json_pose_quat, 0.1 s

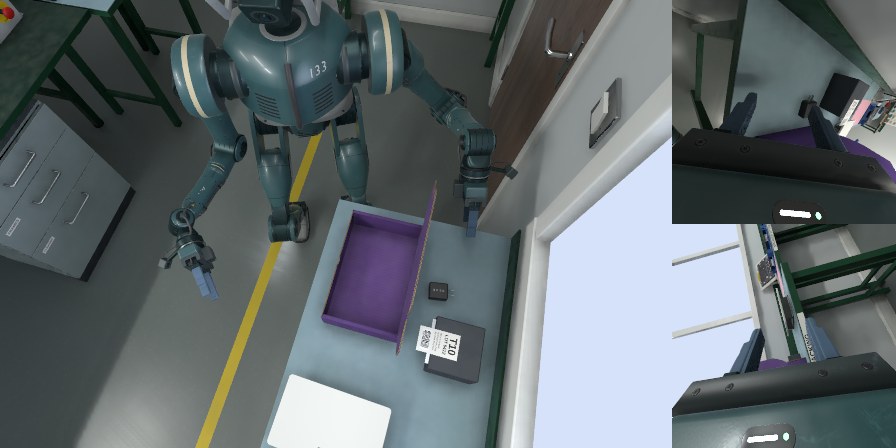R 488 -278 49, 93 34 -11, -10 -4 -99, 56. L 407 384 85, 62 -7 -78, 75 -22 62, 70. Base. Camera 784 68 1024, -41 -1 -91, 11 99 -6
{"right": {"position": [0.488, -0.278, 0.049], "rotation": [0.548, -0.610, 0.427, -0.381], "gripper": 0.056}, "left": {"position": [0.407, 0.384, 0.085], "rotation": [0.230, 0.745, 0.579, 0.238], "gripper": 0.070}, "base": [0.000, 0.000, 0.000]}

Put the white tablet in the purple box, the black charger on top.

{"left": {"position": [0.435, 0.358, 0.085], "rotation": [0.178, 0.763, 0.593, 0.184]}}
